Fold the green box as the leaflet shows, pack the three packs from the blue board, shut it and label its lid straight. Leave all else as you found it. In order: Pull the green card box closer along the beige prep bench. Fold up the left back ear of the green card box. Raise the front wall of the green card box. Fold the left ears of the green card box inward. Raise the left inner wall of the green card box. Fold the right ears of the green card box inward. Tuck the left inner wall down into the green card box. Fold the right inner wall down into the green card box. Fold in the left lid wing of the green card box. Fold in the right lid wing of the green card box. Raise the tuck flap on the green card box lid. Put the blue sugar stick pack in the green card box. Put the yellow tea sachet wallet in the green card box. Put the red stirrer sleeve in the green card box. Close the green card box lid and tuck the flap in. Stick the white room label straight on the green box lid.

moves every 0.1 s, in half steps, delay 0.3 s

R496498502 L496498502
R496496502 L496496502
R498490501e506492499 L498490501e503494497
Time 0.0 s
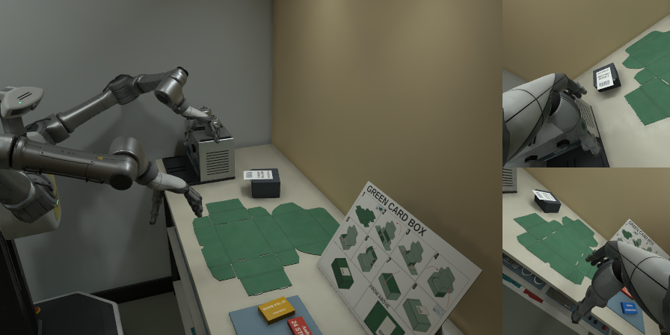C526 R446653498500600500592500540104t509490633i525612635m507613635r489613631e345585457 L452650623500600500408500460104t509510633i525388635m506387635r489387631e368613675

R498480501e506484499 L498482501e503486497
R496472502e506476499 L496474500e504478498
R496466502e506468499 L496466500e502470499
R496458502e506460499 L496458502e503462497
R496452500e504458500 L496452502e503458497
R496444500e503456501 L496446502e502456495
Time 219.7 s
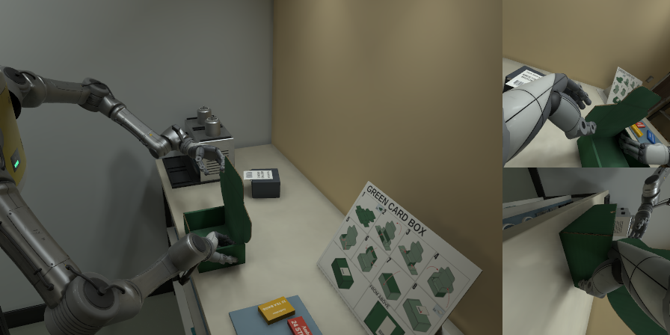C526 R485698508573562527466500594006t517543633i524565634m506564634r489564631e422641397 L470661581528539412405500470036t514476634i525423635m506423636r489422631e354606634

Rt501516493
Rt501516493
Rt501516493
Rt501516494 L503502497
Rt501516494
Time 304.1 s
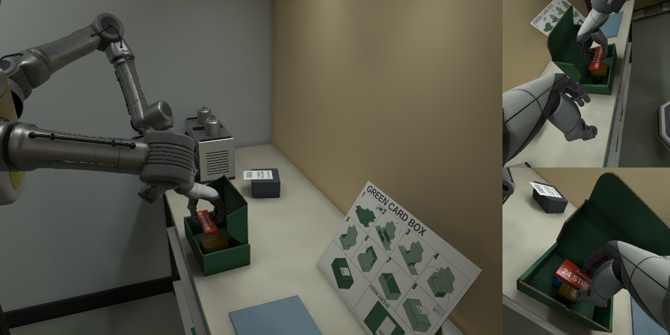C526 R464677528500600500592500538035t514524634i525575635m506575635r488574631e457585439 L434665574483599499413486548052t513483634i525415635m506415635r488415632e373549626

Rt501515497
Rt501515497
R505504502t501515497
R520514507t501515497
R527530508t501515497e497518514
R527546508t501515497e495530519
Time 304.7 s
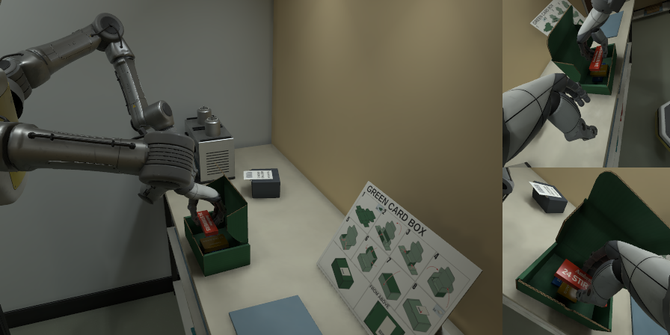C526 R465677527500600500592500538035t514524634i525575635m506575635r488574631e457585439 L434665574483599499413486548052t513483634i525415635m506415635r488415632e373549626

R519554505t501515497e493542514
R507550501t501515497e492542512
R499540498t501515497m500495498
R497528499t501515497
R497516497t501515497
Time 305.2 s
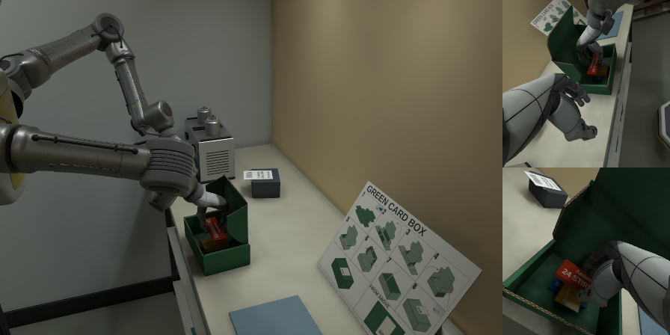C526 R471688530500600500592501538035t514524634i525575635m506575635r488574631e456593443 L435665574483599499413486548052t513483634i525415635m506415635r488415632e373549626

R498506496t501515497
Rt501515497m500496499
R499498498t501515497
Rt501515497
Rt501515497
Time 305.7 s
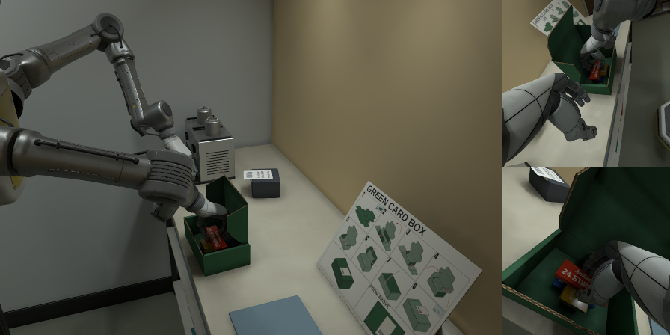C526 R471693530500600500592500538035t514524634i525575635m507575635r488574631e455597443 L434665574483599499413486548052t513483634i525415635m506415635r488415632e373549626

Rt500511498i499494499m500497499r500499500 Lt500499500i500502500m500502500r500502500
R499496498t500504500i500498500m500499500 L502500495497492499500t501495500i500505500m500505500r500505500
R499494498t500499500i500501500m500501500r500501500 L505502491495484498500i500505500m500505500r500505500
R499492498 L506506489492474497500t501496500i500505500m500505500r500505500
R497490499i500501500m500501500r500501500 L509508485490468498500t501496500i500505500m500505500r500505500
R497480499t500500499i500501500m500501500r500501500 L511508484489464496500t501496500m500504500
R497464497t500498500i500503500m500503500r500503500 L513508484489462496500t500499500i500501500m501500500e486558517
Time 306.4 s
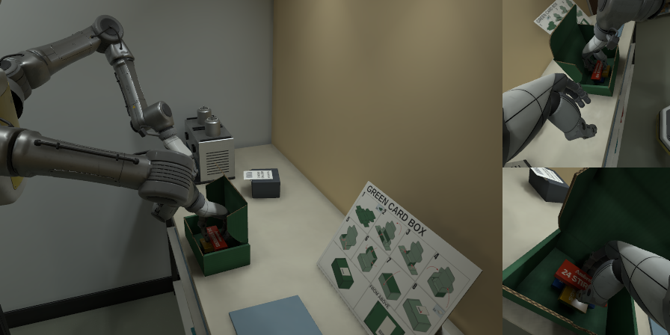C526 R471693530500600500592500538038t514522635i525576635m507576635r488575631e455596443 L436666573484599495410488541043t514479634i525420635m506420635r488419632e371555629

R493436494t499494500i500507500m500507500r500508500e509452496 L513510484488462497500t500495499i500503499m500502499
R486414488t499492500i500509500m500510500r500511500e510434489 L512510482488464497500t500499500i500501500m500501500
R467408475t499491500i500511500m500511500r500512500e509432475 L512510482489464496500t500497500i500502500
R451412462t498490500i500511500m500511500r500511500e505440467 L510510483489464496500t500490498i499505499m500503500
R447410458t498490500i500511500m500511500r500511500e504438463 L509508481488462497500t500501500i500499500m500501500
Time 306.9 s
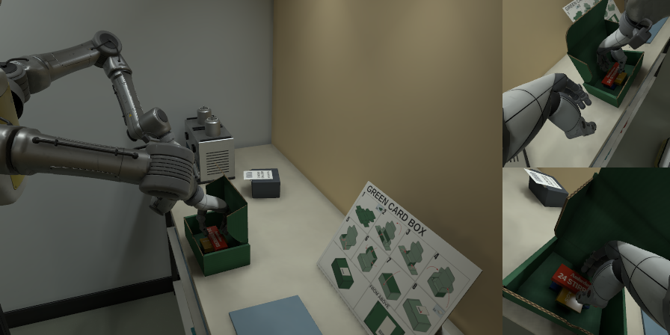C526 R470682529500600500592500538048t513518634i525582636m507581636r488581631e457587441 L439668569490598480401492510033t515474634i525425635m507424635r488424632e367569633

R453406461497500503500t498490500i500511500m500511500r500511500e501426467 L512508482488462497500m500499500
R467400473496500506500t499493500i500508500m500508500r500508500e497418473 L512510482489464496500t499505501
R486394487496500506500e493410479 L512510482489464496500m500499500
R499390498497500508500e487408490 L512512482489462496500
R513390505497500508500e484410494 L512512482489464496500
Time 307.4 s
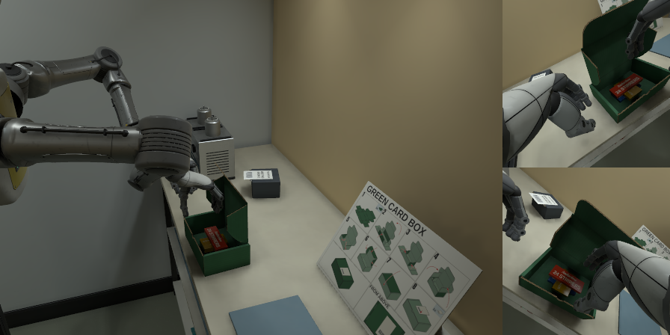C526 R459658520500600500592500538081t511502634i525600636m507599636r488600632e457568431 L443671564502595468403494476032t515473634i525425635m507425635r488424632e366583634

R540414518495500509500e486430504 L515520474489468496500
R569442529495500509500e492458517 L518530466492474497500
R590474537496500506500e499486533 L524540464496484500500
R601496542498500505500e505508546 L523544466
R601508543e507522551 L513538479
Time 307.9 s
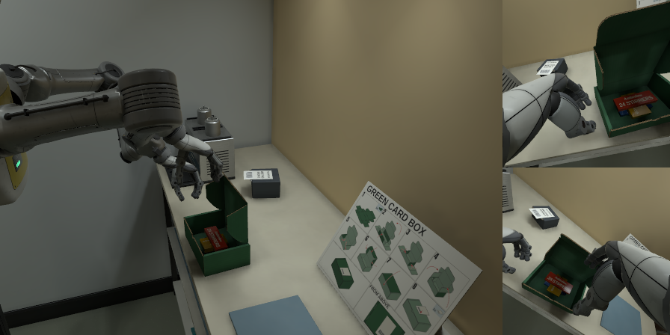C526 R464633522493600497592507538086t510500634i525602636m507602636r488602632e454549430 L448675558516591461415492448033t515474634i525425635m507424635r488424632e370596629

R596512541499500503500e507528556 L501528491
R582522534e507536556 L495514498
R562536528500502500500e505542548
R525548509
R487552490 Lt500502501
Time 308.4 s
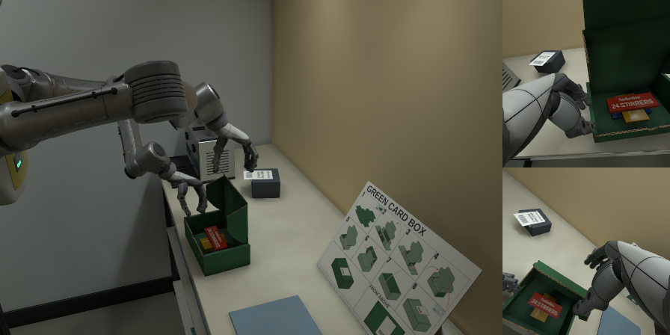C526 R490633534487599495591514538086t510500634i525602636m507602636r488602632e455553443 L452684553517590461417492444032t515473634i525425635m507424635r488424632e374603625

R456546478 Li500501500
R440536471 L497510497502500499500t500502501
R434538472e503516477
R436542473
R439548474t500499499 Lt499503501
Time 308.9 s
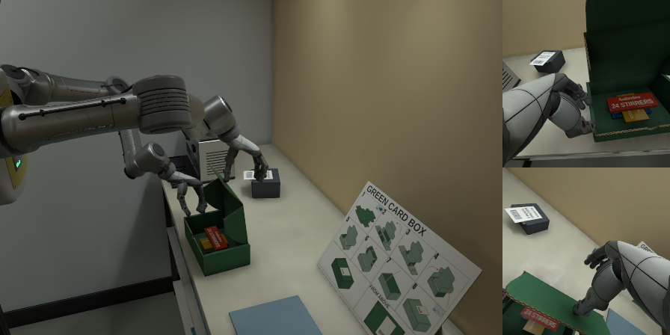C526 R489645534487599495592514537086t510500634i525602636m507602636r488602632e456560442 L452684553517590461418492444032t515473634i525424635m507424635r488424632e374603625

R443552474 Lt499504501
R448558476
R452562479e503540497
R460556482e503538497 Lt499504501
R470544487e503534497
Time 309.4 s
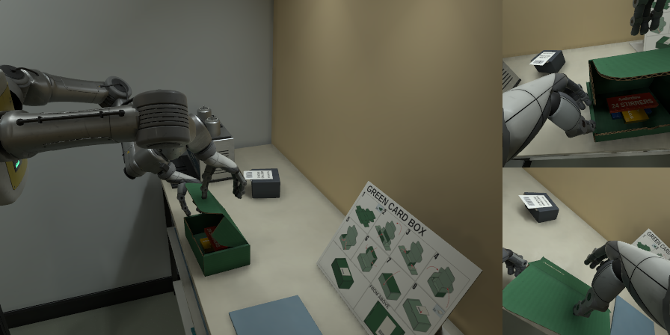C526 R473656527487599495592514537087t510499633i525602636m507602636r488602632e457567437 L452684553518590461418492444031t515473634i525425635m507424635r488424632e374603625

R483526492 Lt499505500
hold
Lt499505501
Rt500501501
R499500498 Lt500497500i499502500m500501500
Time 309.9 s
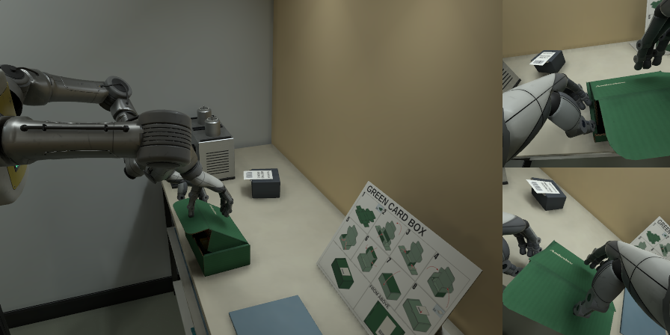C526 R466667524487599495592514537087t510500633i525602636m507602636r488602632e457574437 L452684553517590461418492444032t515473634i525425635m507424635r488424632e374603625

L497502497t501489498i499506499m500504499
L497494497t501485496i499508498m500505499
L500492496t501490498i500505499m500503499
R497498497 L501494493t498510502i501494501m500497501
R491494495 L499502494
R486492493500498500500 L498510496t498510502
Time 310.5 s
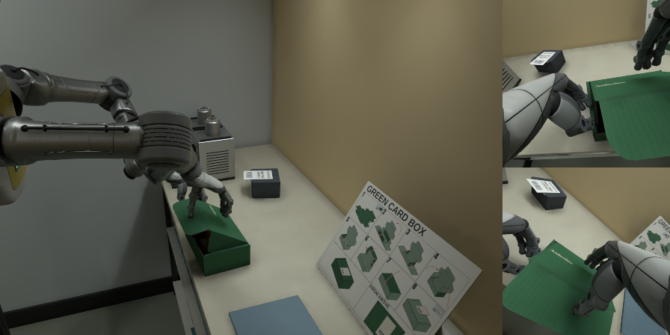C526 R466667524487599495592514537087t510499634i525602636m507602636r488602632e457574437 L452684553517590461418492444015t517462631i524432634m507429634r488424632e374603625

R487494495 L497512497t499505501
R489500496 L497514497t499505501
R495504498 L497516499t499506501
R499506498 Lt499507501
R504508500 Lt499508502
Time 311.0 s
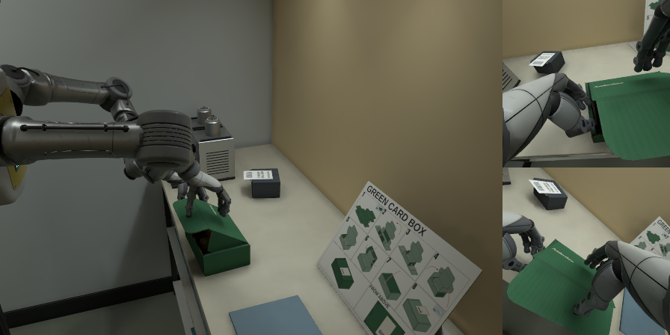C526 R464666523487599494591514538086t510501634i525602636m507602636r488602632e457573436 L452684552518590461417492444028t515469633i525425635m507425635r488424632e374604624

R507508501t500499500 Lt498508502i500499501
R504506500 Lt498509502
Rt500502500
Lt498510502i499498501
Rt501504500 Lt498511502
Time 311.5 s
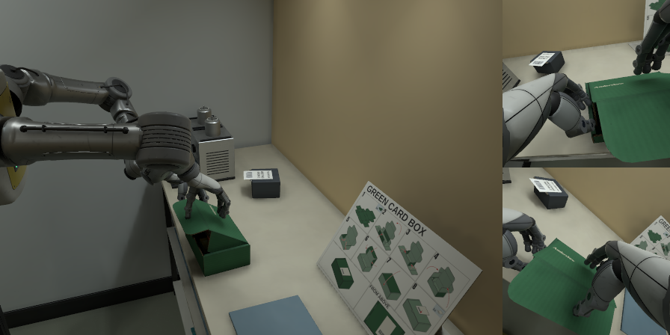C526 R464668524487599494591515538089t510498634i525602636m507602636r488602632e457574436 L452684552518590461417492444029t515470634i525426635m507425635r488424632e374604624

hold
R499502498t501505500 Lt498512501i500497500
R497506497 Li500496500
R499510498 Lt498513501
R504514500 Li500496501
R507514501t501504501 Lt498514502i500495501
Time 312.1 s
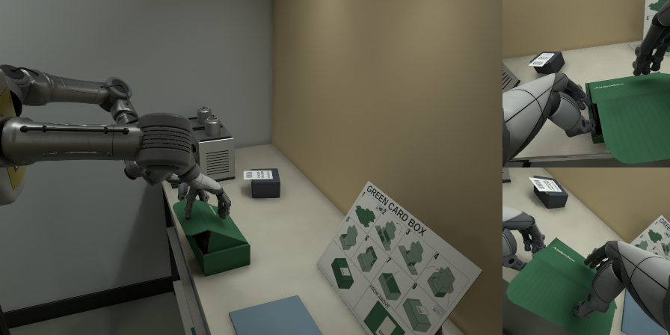C526 R464668523487599494591514538087t510499633i525602636m507602636r488602632e457575436 L453684552518590461417492444029t515471634i525426635m507425635r488424632e374604624

R507514501
Lt497515502
R503504501 Li500495501
Lt497515502i500495501
Rt501507501 Lt497515502
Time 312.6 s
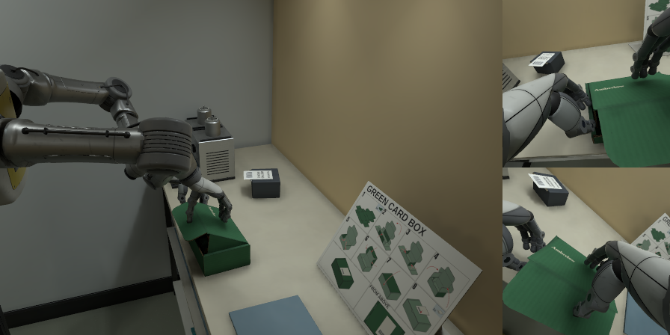C526 R465672524486599494591515538089t510497633i525602636m507602636r488602632e457577437 L453684552518590461417492444030t515472634i525426635m507425635r488424632e374604624

R499498498t501508501
R489492496 Lt497515502
R479484492t501508501 Lt497516501
R474478490e502484495
R473476488e501484493
R473482488t500499500e501490493 Li501499500
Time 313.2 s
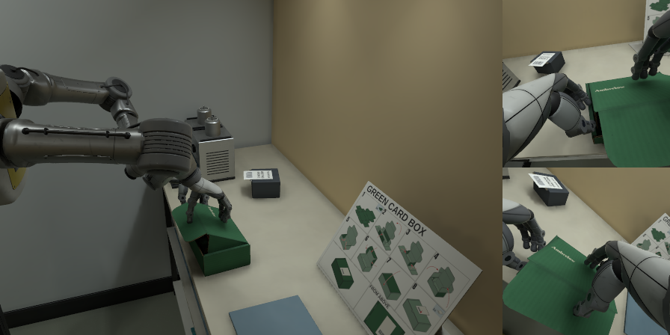C526 R464671523487599494591514538084t511502634i525602636m507602636r488602632e457577436 L453683553518590461417492444033t515473634i525423636m507425635r488424632e374604624

R476488489t500498500e502492495
R481498491500500500500t499497500e499502498
R488504492t499496500e500504500 Li500500501
R492504497502500499500t499496500 Lt498513501
hold
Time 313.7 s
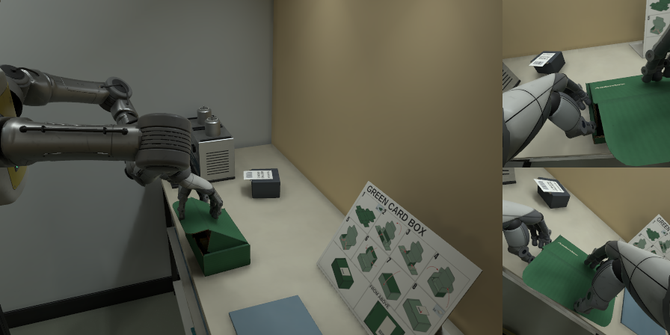C526 R457666521487599495591514538082t511505634i525602636m507602636r488602632e457574434 L453684553518590461418492444035t514475634i525423636m507425635r488424632e374604624

R499500498500500500500t500498500 Lt498511501i500500499
Rt500502500i500498500m500499500
R498502496t500507501i499496501m500498500 Li500501499
R498506496501500493500t500507501r500495500 L494514492t498510501
R498510496505500487500t500506500i500497500r500501500
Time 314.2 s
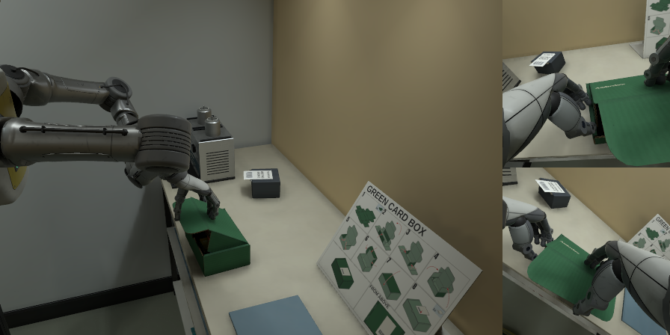C526 R456667520488599495592513538087t510500634i525602636m507603636r488602632e457574434 L453684553518590461418492444035t514476634i525423636m507425635r488424632e374604625

R499512498508500479500t500505500i500498500m500499500
R500514500510500474500t499505500i500498500m500498500r500503500 L495512493t499508501
R503516501512500473500t499494499i500504499m500502500 Lt499507501
R507516501511500476500t499493499m500502500
R509514501508500483500t499493499e497528503 Lt499507501
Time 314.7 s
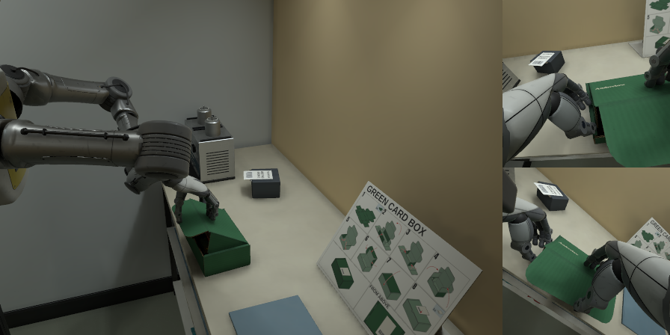C526 R456669520499600499592501538078t511505635i525598636m507600636r488603632e457581434 L452684553517590461417492444036t514477634i525424635m507425635r488424632e374604624

R506508499505500491500 Lt499506501
Rt500501500
L498512494
R499500498500500500500t501504500 L499498498500500500500t499505500
Rt501505500
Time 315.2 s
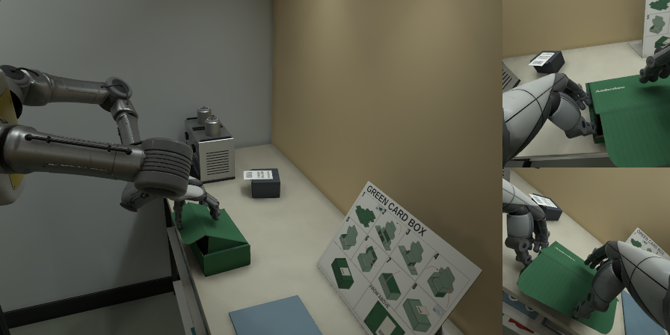C526 R458672521514599506591485538091t510495633i525602635m507602636r488603632e457587434 L452684552517590461417492444035t514476635i525424635m507425635r488424632e374604624

Rt501505501 Lt500502500
Rt501504501 Lt501495500
Lt501494500
L498502496t501493499
R497498497500498500500 L499510494502498499500
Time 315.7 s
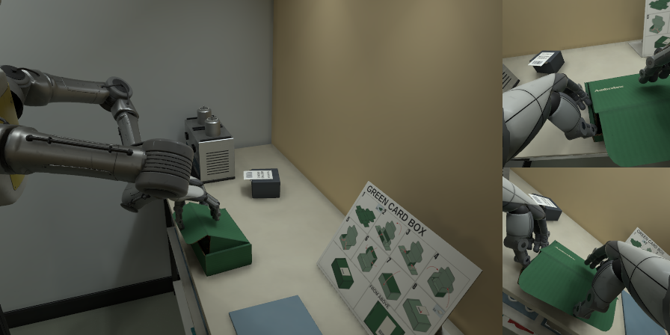C526 R459672521513599506591486538088t510499633i525602635m507602636r488603632e457587434 L453683552517590461417491444039t513480635i525425635m507425635r488424632e374604625

R497498499 L501516491t501496499
R505506502502500495500
R511512504504500489500 Lt501496500
R509510501 Li499501501
Li499502501
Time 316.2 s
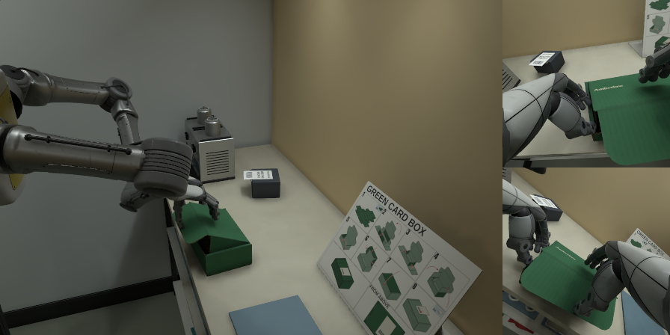C526 R458671521514599506591485539085t510501634i525602635m507602636r488603632e457587434 L452684552518591461418492444034t514475634i525424635m507425635r488424632e374605624

R502502499502500499500 Lt501496500
Lt501495500
hold
R506500499497500508500 Lt501494500
R514498498485498535500t501504501e506448504
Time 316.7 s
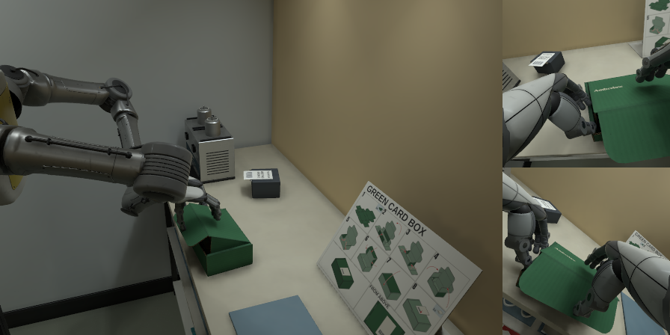C526 R459673522518598507590481538087t510499634i525602635m507602636r488603632e456589434 L453683552518590461418493444034t514475634i525425636m507425635r488424632e374605624

R517490499477496553500e508414508
R508472499485498541500 Li500501499
R497466497493500520500 L498516496t501494499
R485476491t500501500 L498510496
R477490488501500497500 L499504498
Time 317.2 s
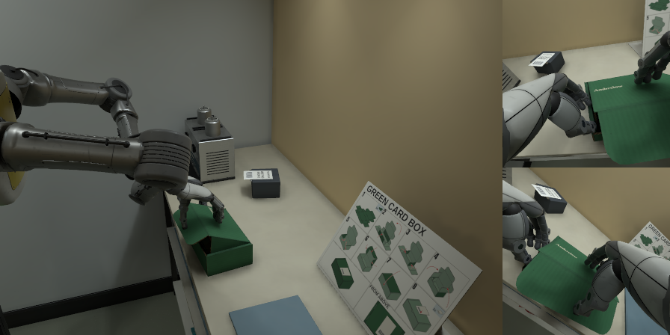C526 R461672522493600497591508540085t510501634i525602635m507602636r488603632e457577435 L453683552518590461418492444034t514475635i525425636m507425635r488424632e374605624

R478498490504500489500t500499500 L499496498
R483504492507500480500t500498500 L499492498t501495499
R489514494513500468500t500497499 Lt500499499
R489518496514500468500e497556497 L497494499t499503500
R492512497511500480500t500499499e497534503 L497496499502500499500t499504501i500499501
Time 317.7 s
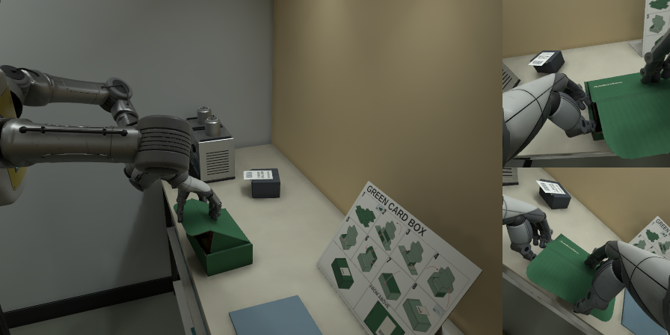C526 R457668520493600497591508540084t511502634i525602635m507602636r488603632e457577433 L452683552517591461418491444028t515470634i525425635m507425635r488424632e374604624

Re498516501
Lt500502500
Lt500501500
Rt500501501
R499500498 Li500500499
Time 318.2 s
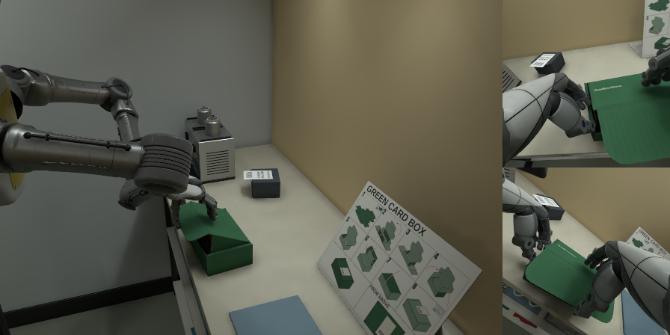C526 R456670520510599505591489540087t510499633i525602635m507602636r488603632e457584432 L452682552518591462418492444032t515473634i525425636m507425635r488424632e374604624

L498498496
hold
hold
R494498496501500493500 L498498501500496500500
R487498495504498489500t500502500 L499500503500492500500
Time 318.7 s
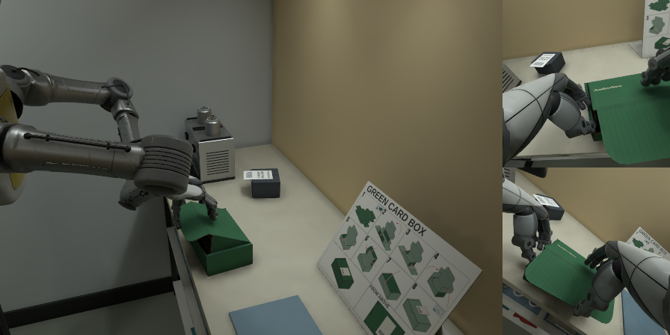C526 R457670520510599505591489540087t510499634i525602635m507602636r488603632e457584432 L452682551518591462418492444033t515474634i525424635m507425635r488424632e374604624

R483498492505498487500 L498504501
R486500493507500486500 L499510498e505504496
L499516498e504508494
R498502501t500499500 L497518499e502512495
R506502504498500505500 Le500514496
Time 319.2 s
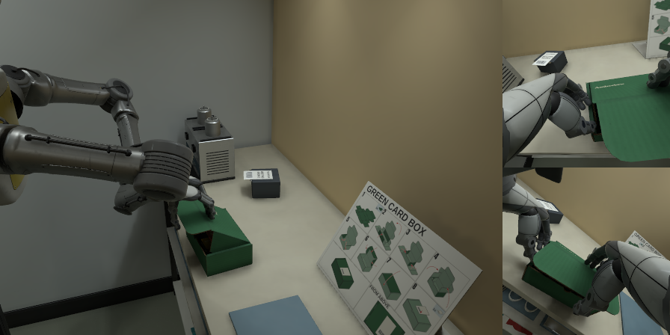C526 R455670519519598509589479540086t510501634i525602635m507603635r488603632e456588431 L453683552519591463420492441033t514474634i525424635m507425635r488424632e375605624

R511502504495500509500 L498518501
R508500503497500508500i500500501
R503500501
L497518499
Ri500499500
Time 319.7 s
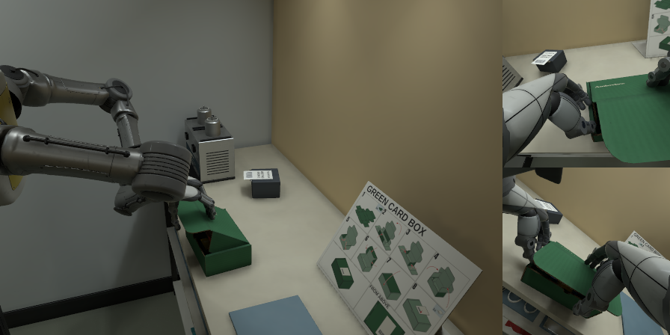C526 R456671519516598507590483540087t510500634i525603635m507603635r488603632e457587432 L453684552518591462420491441033t515474634i525424635m507425635r488424632e375605623

Lt500499501
R507506501502500495500e499502509 L497518499501500502500
R512512503503502488500i501499500m499499500e498516512 L497518499498500505500i500501501
R511516504505502482500e497530508 L497518499500500504500
R508514503509500481500e493538505
R510512502509500481500i500499500e493534505
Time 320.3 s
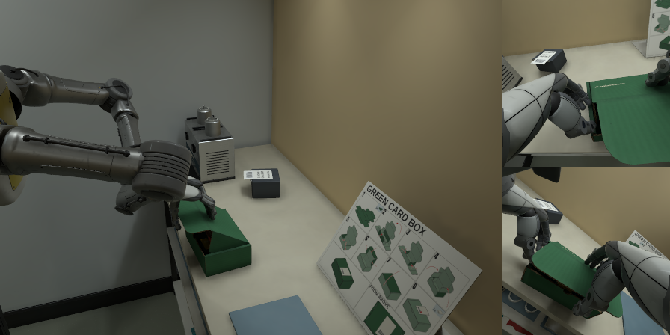C526 R457671520518598509590480540087t510500634i525602636m507602635r488603632e456588433 L453684552517590461420489441033t515474634i525425635m507425635r488424632e375604624

R510514502508500483500e494530507 Li499498501
R512512503505500487500m501499500e496522506
R516510506505500491500e497514508 L497518497
R520512507t500502500i499499500 Lt500499499i499498500
R523512508500500500500
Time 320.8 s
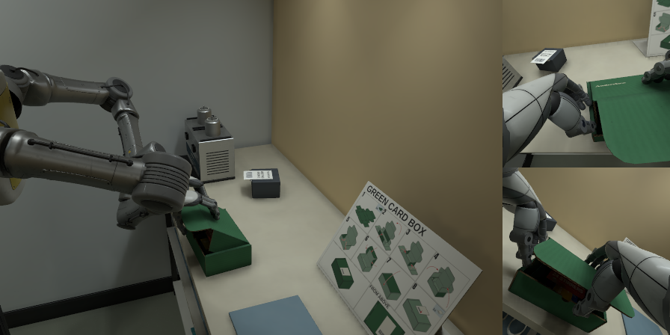C526 R460674521534593515585463537087t510499634i525602635m506602635r488603632e455596434 L453684552517590461420489441032t514474635i525426635m507425635r488424632e375604624

Rt501504501m500499500
Rm500498500 Lt500498500i499498501
R504506500
Rt501504501i500496500m500497500
Rt501505501i500496501
